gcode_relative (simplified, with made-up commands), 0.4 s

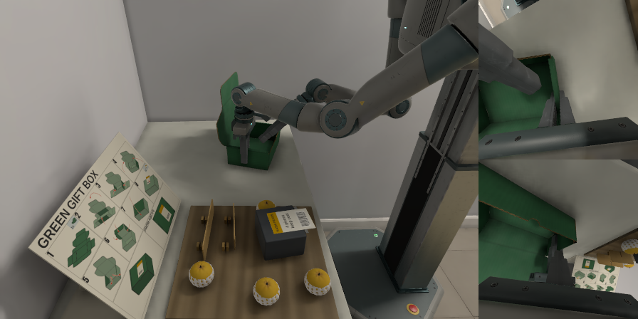R 542 -79 118, 75 18 -63, -19 98 6, 0. L 609 -70 35, 0 0 -100, 31 95 0, 8. Base. Camera 635 897 689, 0 -83 -56, -100 1 -1

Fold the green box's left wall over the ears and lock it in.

T1 G91 G1 X0.9 Y6.6 Z-0.6 A-0.1 B-0.5 C0.6 S0.0
T2 G91 G1 X0.3 Y0.3 Z-0.3 A0.0 B0.0 C0.0 S6.7
